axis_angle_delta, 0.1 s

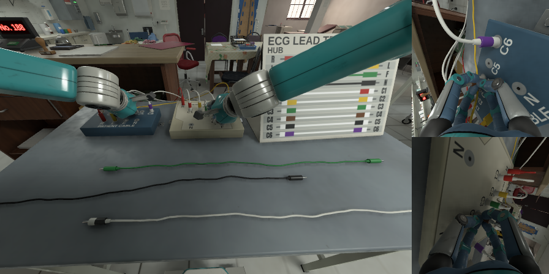R 555 -54 904, 73 24 -63, 66 -49 57, 1, tips 0 -2 120, 13 0 121, 0 12 122, -5 0 122. L 600 245 904, 75 20 -63, -21 -83 -52, 0, tips 0 0 120, 12 0 122, 0 -13 122, -6 0 122. Base. Head -2 41. Camera 157 -4 1150, 75 -3 -66, -4 -100 0

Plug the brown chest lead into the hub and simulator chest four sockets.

right position: -0.1 -0.1 -0.4; rotation: -0.27 0.96 -0.06 1.1; gripper: 0.0; thumb: 0.0 1.4 -1.2; index: -2.6 0.0 -2.0; middle: 0.0 -2.6 -2.1; ring: 2.5 0.0 -2.4
left position: 0.0 0.2 -0.5; rotation: 0.01 1.00 0.09 1.2; thumb: 0.0 -1.3 -1.2; index: -2.6 0.0 -2.1; middle: 0.0 2.8 -2.2; ring: 2.7 0.0 -2.4
base: 0.0 0.0 0.0
head: 0.1 0.0
